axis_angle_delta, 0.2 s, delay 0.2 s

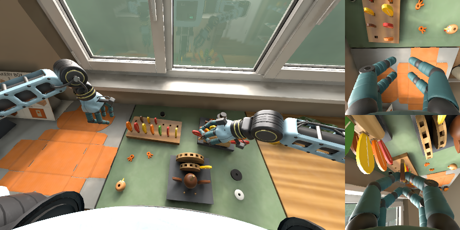R 389 -107 200, 29 57 -77, -88 47 1, 3, tips 18 -9 131, 19 10 131, -19 5 130, -19 -5 130. L 412 337 221, 0 0 -100, -100 1 0, 24, tips 19 20 131, 19 -20 131, -19 -20 131, -19 20 131. Base. Camera 128 7 632, 62 6 -78, 9 -100 0

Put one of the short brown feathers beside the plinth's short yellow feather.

right position: -10.2 -1.3 -2.4; rotation: 0.33 -0.10 0.94 28.1; gripper: 0.0; thumb: 0.0 1.5 -0.8; index: 0.0 -2.4 -1.4; middle: 0.0 -1.9 -1.1; ring: 0.0 1.9 -1.1
left position: 0.0 0.0 0.0; gripper: 2.4; thumb: 0.0 0.1 0.0; index: 0.0 0.0 0.0; middle: 0.0 0.0 0.0; ring: 0.0 0.0 0.0
